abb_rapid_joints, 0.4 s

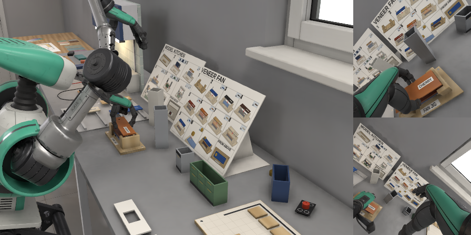R joints 149 8 -69 73 -89 113 -113, 428 49 405, 0 0 -100, 100 0 0, 96, tips 15 -12 123, 21 106 124, 4 106 125, -13 107 122, -28 104 102. L joints -48 110 76 139 70 -80 67, 450 191 71, -1 7 -100, -100 2 1, 44, tips 16 -17 125, 24 -76 126, 7 -76 125, -11 -43 56, -22 -42 51. Torso joints 149. Base. Camera 16 -1181 685, 40 83 -38, 90 -44 -1
T_ROB_R: MoveAbsJ [149.1,7.6,-69.4,73.0,-88.9,112.8,-113.0], vmax, fine, tool0;
T_ROB_R: g_MoveTo 96.0;
T_ROB_R: Set_thumb [14.9,-12.0,123.1];
T_ROB_R: Set_index [21.1,105.6,124.2];
T_ROB_R: Set_middle [3.9,106.3,125.3];
T_ROB_R: Set_ring [-12.6,106.7,121.6];
T_ROB_R: Set_little [-28.2,104.4,102.2];
T_ROB_L: MoveAbsJ [-47.6,109.6,76.5,138.9,70.4,-80.2,67.4], vmax, fine, tool0;
T_ROB_L: g_MoveTo 44.4;
T_ROB_L: Set_thumb [15.6,-16.5,124.5];
T_ROB_L: Set_index [24.0,-75.9,125.5];
T_ROB_L: Set_middle [6.6,-76.0,125.3];
T_ROB_L: Set_ring [-10.6,-43.1,55.6];
T_ROB_L: Set_little [-22.1,-41.8,50.7];
Set_torso [148.5];
Set_base [0.0,0.0,0.0];

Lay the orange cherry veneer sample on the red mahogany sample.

T_ROB_R: MoveAbsJ [149.1,7.7,-69.4,73.1,-88.9,112.8,-113.0], vmax, fine, tool0;
T_ROB_L: MoveAbsJ [-45.7,110.0,73.7,139.1,69.7,-79.7,67.9], vmax, fine, tool0;
T_ROB_L: g_MoveTo 29.2;
T_ROB_L: Set_thumb [17.6,-41.6,118.6];
T_ROB_L: Set_index [22.1,-64.0,123.5];
T_ROB_L: Set_middle [5.6,-65.0,122.3];
T_ROB_L: Set_ring [-10.8,-43.3,55.2];
T_ROB_L: Set_little [-21.7,-41.8,50.7];
Set_base [0.1,0.0,0.0];
